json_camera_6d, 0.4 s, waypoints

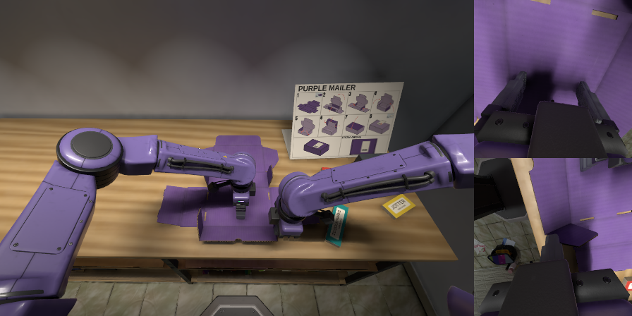R 123 210 582, -5 65 76, 0 -76 65, 0. L 13 161 714, 0 64 76, -1 76 -64, 88. Base. Head 0 50. Camera 664, 0 -65 -76
{"right": {"position": [0.123, 0.210, 0.582], "rotation": [-0.999, -0.035, -0.039, 0.001, -0.760, 0.649], "gripper": 0.000}, "left": {"position": [0.013, 0.161, 0.714], "rotation": [1.000, 0.004, -0.005, -0.007, 0.764, -0.645], "gripper": 0.088}, "base": [0.000, 0.000, 0.000], "head": [0.001, 0.872]}

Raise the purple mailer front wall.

{"right": {"position": [0.124, 0.167, 0.613], "rotation": [-0.998, -0.037, -0.041, 0.001, -0.765, 0.644], "gripper": 0.000}, "left": {"position": [0.012, 0.167, 0.720], "rotation": [1.000, 0.004, -0.003, -0.005, 0.763, -0.646], "gripper": 0.088}, "base": [0.000, 0.000, -0.001], "head": [0.002, 0.872]}
